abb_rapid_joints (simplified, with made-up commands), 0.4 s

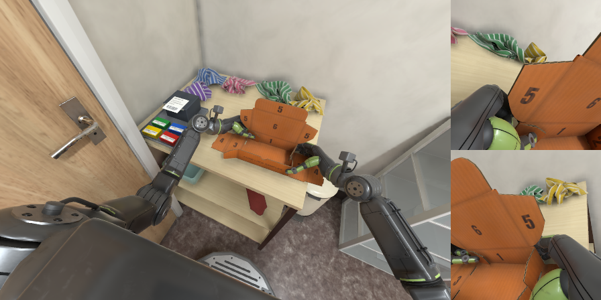R joints 22 34 -33 100 62 -36 48, 520 -66 836, 3 87 -50, 100 -4 0, 96, tips 16 -20 118, 21 107 122, 4 105 126, -12 111 119, -28 107 100. L joints 26 12 -5 80 67 -60 15, 581 89 835, -3 -88 -48, -100 4 -1, 0, tips 15 -38 123, 17 -54 123, 7 -45 63, -10 -42 56, -22 -41 51. Torso joints 372. Base. Camera 93 26 1335, 59 22 -78, 35 -94 0
T_ROB_R: MoveAbsJ [22.3,33.9,-33.0,100.1,61.7,-35.8,47.8], v10, fine, tool0;
T_ROB_R: g_MoveTo 96.0;
T_ROB_R: Set_thumb [15.8,-19.6,118.5];
T_ROB_R: Set_index [21.2,107.3,121.9];
T_ROB_R: Set_middle [4.3,105.1,125.7];
T_ROB_R: Set_ring [-12.4,110.8,119.0];
T_ROB_R: Set_little [-27.9,107.0,100.1];
T_ROB_L: MoveAbsJ [25.8,11.9,-5.5,80.0,66.5,-59.8,15.3], v10, fine, tool0;
T_ROB_L: g_MoveTo 0.0;
T_ROB_L: Set_thumb [15.5,-37.7,123.4];
T_ROB_L: Set_index [16.6,-54.1,123.4];
T_ROB_L: Set_middle [6.7,-44.7,62.9];
T_ROB_L: Set_ring [-10.1,-41.5,56.5];
T_ROB_L: Set_little [-21.7,-41.4,51.4];
Set_torso [371.9];
Set_base [0.0,0.0,0.0];

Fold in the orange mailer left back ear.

T_ROB_R: MoveAbsJ [22.4,34.0,-33.2,99.9,62.5,-35.6,46.9], v10, fine, tool0;
T_ROB_R: Set_thumb [11.2,-14.9,119.6];
T_ROB_R: Set_index [21.4,105.0,122.7];
T_ROB_R: Set_middle [4.8,93.8,126.7];
T_ROB_R: Set_ring [-12.5,110.8,118.9];
T_ROB_R: Set_little [-28.0,106.8,100.2];
T_ROB_L: MoveAbsJ [26.9,12.0,-5.6,78.1,67.7,-60.5,13.8], v20, fine, tool0;
T_ROB_L: Set_thumb [15.5,-36.5,123.6];
T_ROB_L: Set_index [16.5,-55.1,123.5];
T_ROB_L: Set_middle [6.7,-44.7,62.5];
T_ROB_L: Set_ring [-10.4,-41.8,56.3];
T_ROB_L: Set_little [-21.5,-41.6,50.9];
Set_base [0.0,-0.1,0.0];
